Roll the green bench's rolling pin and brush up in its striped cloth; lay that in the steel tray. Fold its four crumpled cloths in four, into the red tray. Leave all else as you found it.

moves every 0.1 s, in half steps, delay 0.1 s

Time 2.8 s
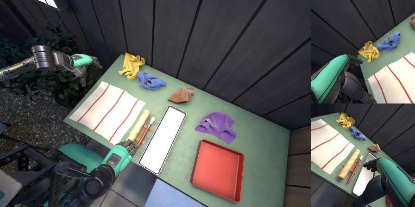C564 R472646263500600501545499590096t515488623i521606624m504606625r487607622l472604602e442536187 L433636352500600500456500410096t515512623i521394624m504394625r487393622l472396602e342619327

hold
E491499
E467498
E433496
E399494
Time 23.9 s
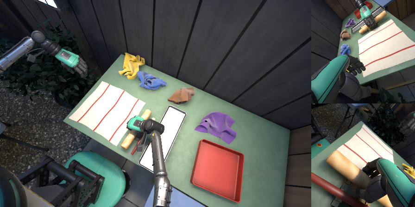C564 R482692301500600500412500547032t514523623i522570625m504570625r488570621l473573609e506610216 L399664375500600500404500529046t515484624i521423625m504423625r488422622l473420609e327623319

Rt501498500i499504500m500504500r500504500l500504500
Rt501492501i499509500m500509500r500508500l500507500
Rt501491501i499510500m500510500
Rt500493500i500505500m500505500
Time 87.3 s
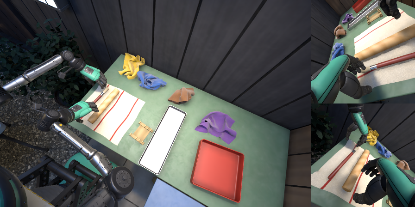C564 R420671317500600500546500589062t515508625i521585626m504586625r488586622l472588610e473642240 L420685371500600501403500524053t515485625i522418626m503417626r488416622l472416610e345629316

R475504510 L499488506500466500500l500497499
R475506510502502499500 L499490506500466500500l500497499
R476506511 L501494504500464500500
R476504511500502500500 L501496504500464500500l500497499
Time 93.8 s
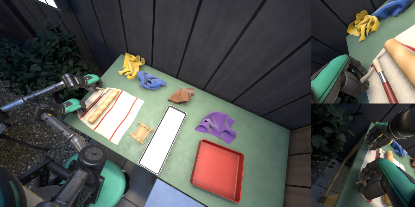C564 R396695332500600500554500584015t516535622i520565624m504564624r488563622l472564609e449638258 L418695371500600500455500411009t515466622i521443624m504441624r488443622l472441609e336644302

R499506503t500502500m500498500 L497506495m500501501r500502500
Rr500498500l500498500
Rt500502499i500498500 L496508498t500498500i500501500m500501500l500501500
R499506498m500499500 Li500502500m500501500r500501500l500501500
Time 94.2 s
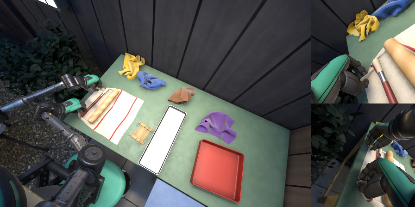C564 R396696333500600499554501584010t516537622i520562624m504561624r488560622l472562609e449638258 L418695371500600501455500411004t516463622i521444624m504443624r488445622l472443609e335644302

Rr500499500l500499500 Lt500498500m500501500r500501500l500502500
Li500502500r500502500
Lt500497500i500502500m500501501
Lr500502500l500501500
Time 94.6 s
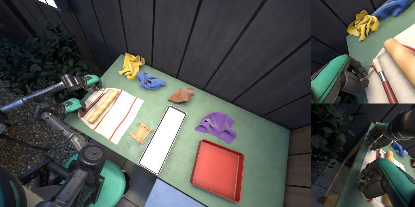C564 R396696333500600500554500584008t516538621i520561624m504561624r488559622l472561609e449638258 L418695370500600501455501411002t516462622i521446624m504444624r488447622l472445610e335644302

Li500502500m500502500l500502500
Lt500496499i500503500m500502500r500502500
Lm500502500l500502500
Lt500495499i500504499m500502500r500502500
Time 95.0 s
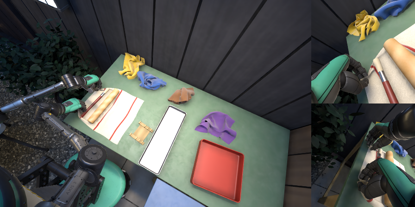C564 R396696333500600500554500584008t516538621i520561624m504561624r488559622l472561609e449638258 L418695371500600501455501411000t516462623i521446625m504446624r488449622l472447610e335644302

Rt500502500i500497500 Lt500493498i499505499m500502500l500502500
R501504497t500509498i500494499m500498500 L499508498t501486495i499508497m500504499r500502500
R501500497t501511496i500493498m500497499 L499504498t501483493i499510496m500505498l501502500
R502496496t501510496i500492498m500496499r500498500l500498500 L502498499i499511496r500502500
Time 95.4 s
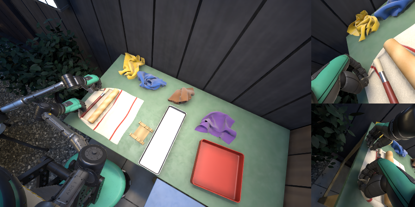C564 R396696332500600499554501584001t516543620i520559624m504560624r488559622l472561609e449638258 L418695370500600500455501411000t516461623i521447625m504449624r488451622l472449610e335644302

R502488496i500493498m500496499 L503492501t502483493
R504482495t500506498 L504484499m500503499
R504480495t500507498i500493498r500498500l500498500e514488507 L506480498t502483494l500501500
R504480495i500492498m500497500e516486509 L506480498m500503499r500501500
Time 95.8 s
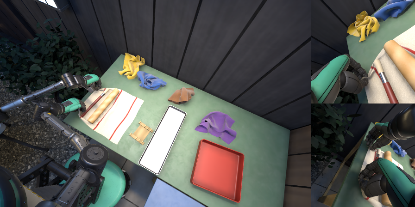C564 R397694332500600499554501584000t517545620i521558624m504556623r488557622l472559609e451638258 L418694370500600500455500411000t516460623i520447625m504450624r488452622l473450610e336644302

R505482497r500498500l500498500 L506482501t502483493i500512495m500504498
R502488496t501508497i499491497m500496499r500498500l500498500 L504486502t502482493i500513495
R501490497i499490497r500498500 L503490501
Rt501509497m500497499l500498500 L502494499
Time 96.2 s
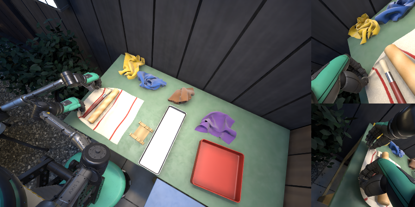C564 R398690331500600499554501584000t516546620i521559625m504555624r488555622l472556609e453636259 L420690370500600500455500411000t516460623i521447626m504451624r488453622l473451610e336644303

Rr500498500 Lm501504499
Rt501509496i500489496m500496499
Rt501510496i500488496l501499500 Li499514495
Rr500499499
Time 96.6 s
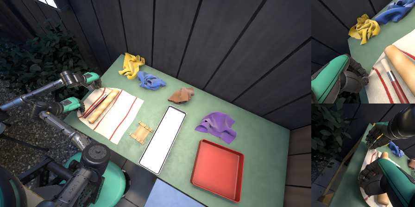C564 R398689331500600499554501584000t517547621i521559625m504554624r488553622l472555609e453636259 L420690370500600500455500411000t516460623i521447626m504452624r488453622l473451610e336644303

Ri499488496l500499500 Lt501481492
Rm501496499r500499500l500499500 Lm500504498
Ri499487496l500499500
Rt500511495r500499500l500499500
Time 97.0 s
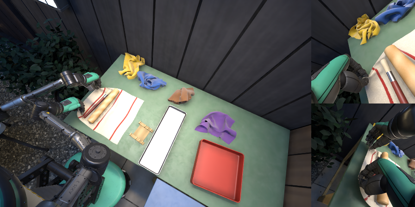C564 R398689331500600499554501584000t517547621i522558625m504553625r488552622l472554609e453636259 L420690370500600500455500411000t516460624i521448626m504452624r488453622l473451610e336644303

Rm500496498l500499500
Rt500512495i498487495r500499500l500499500 Li499514494
R502498499m500495498 L502498499
R503494498 L503494498
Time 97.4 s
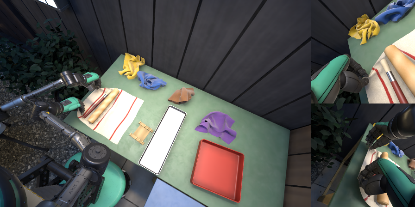C564 R398689331500600499554501584000t517546621i521558626m504553625r488551622l472552609e453636259 L420690370500600500455500411000t516460624i521448626m504452624r488453622l473451610e336644303

R507488496 L508488494
R510484493r500499500l500499500 L512482492
R514480493 L517480489
R518478490 L520478487
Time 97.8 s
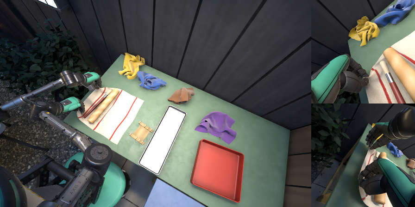C564 R399687330500600499554501584000t516546621i521558626m504553625r488550622l472552609e455636258 L421687369500600500455500411000t516460624i521448626m504452624r488453622l473451610e337643303

R521478488 L523478487
R523482487500500500500 L524480486
R525484488501498502500 L524484486
R527486486502500503500 L527484486502500503500
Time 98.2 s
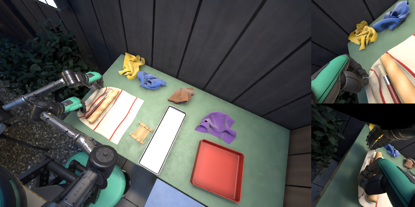C564 R403683328500600499554501584000t516546621i521558626m504553625r488549622l472551609e460635257 L425683366500600500455500411000t516460624i521448626m504452624r488453622l473451610e340643304

R529486485502500503500 L529486485503500505500
R529488485503500505500 L532488483503500505500
R530490484503500505500e538496481 L530490484503500505500
R532492483503500505500 L533490485503500505500
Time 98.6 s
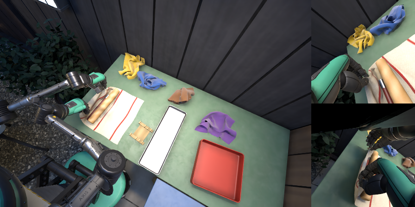C564 R409680325496600502554500584000t516546621i521558626m504553625r488549622l472551609e467636253 L432680363497600502455500411000t516460624i521448626m504452624r488453622l473451610e345643304

R532494483503500505500 L532494486502500506500
R532498483502500506500 L532498483502500506500
R530502484502500506500 L530500484503500505500
R530504484503500505500 L530502484503500505500
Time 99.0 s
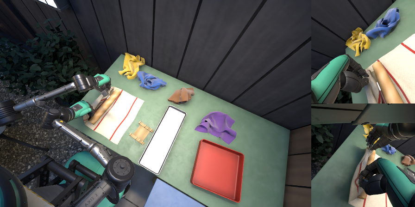C564 R416679321493600504554501584000t516546621i521558626m504553625r488549622l472551609e474635248 L439680360492600503455500411000t516460624i521448626m504452624r488453622l473451610e352642304

R530508484503500505500 L532506483503500505500
R530508484503500505500 L532508483504500507500
R530510484503500505500 L532508486504500507500
R530510484503500505500e530492470 L530510484
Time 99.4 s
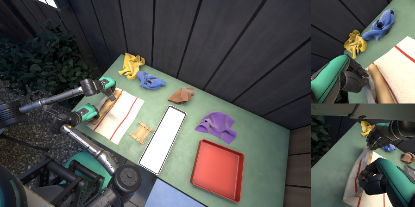C564 R421681319490599506554500584000t516546621i521558626m504553625r488549622l472551609e481635241 L444681357489599506455500410000t516460624i521448626m504452624r488453622l473451610e358641302

R529512485502500506500 L527512486502500503500
R523512487 L524512489502500503500
R518512488502500503500 L520510491502500503500
R514510493 L514508493
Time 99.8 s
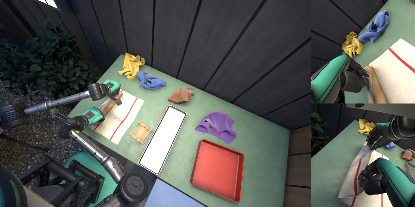C564 R427683316486599508554501584000t516546621i521558626m504553625r488549622l472551609e486634235 L450683354485599507455500410000t516460624i521448626m504452624r488453622l473451610e365639301

R509506496 L508506494
hold
hold
hold
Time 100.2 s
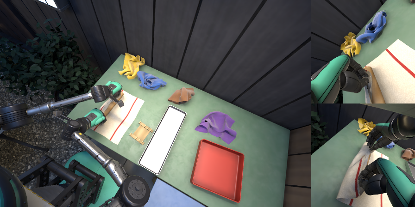C564 R429684315485598509554500584000t516546621i521558626m504553625r488549622l472551609e488634232 L452684353485599508455500410000t516460624i521448626m504452624r488453622l473451610e367639300

hold
hold
R499502498
hold
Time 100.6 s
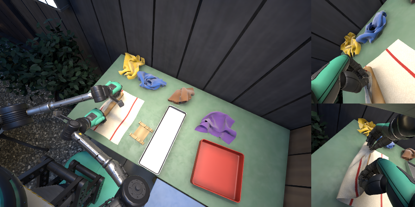C564 R429684315485599509554500584000t516546621i521558626m504553625r488549622l472551609e487634232 L452684353485599508455500410000t516460624i521448626m504452624r488453622l473451610e367639300

hold
hold
hold
hold
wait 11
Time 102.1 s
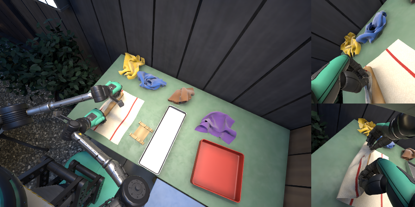C564 R429685315485599509554500584000t516546621i521558626m504553625r488549622l472551609e487634232 L452684353485599508455500410000t516460624i521448626m504452624r488453622l473451610e367639300

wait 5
R503500498501500502500 L504500499501500502500
R509500496 L508500497502500503500
R514502493502500503500 L513500494502502506500e514484507
R516502492503500505500 L514500493502502506500e516480509
